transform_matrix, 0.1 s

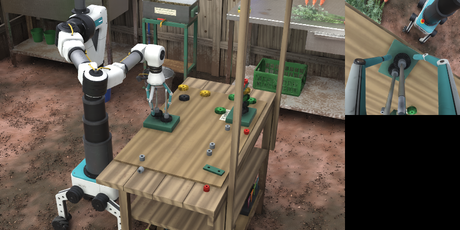R 424 -99 94, 0 0 -100, -4 100 0, 73, tips 0 -43 200, 37 21 199, -38 22 200. Base. Camera 1331 -1991 1290, -34 79 -51, 92 40 0
matrix: -0.999 -0.043 0.000 0.424 -0.043 0.999 0.002 -0.099 0.000 0.002 -1.000 0.094; gripper: 0.073; thumb: 0.000 -0.043 0.200; index: 0.037 0.021 0.199; middle: -0.038 0.022 0.200
base: 0.000 0.000 0.000

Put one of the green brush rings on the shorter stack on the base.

matrix: -0.999 -0.043 -0.001 0.425 -0.043 0.999 0.002 -0.099 0.001 0.002 -1.000 0.103; gripper: 0.074; middle: -0.038 0.022 0.199
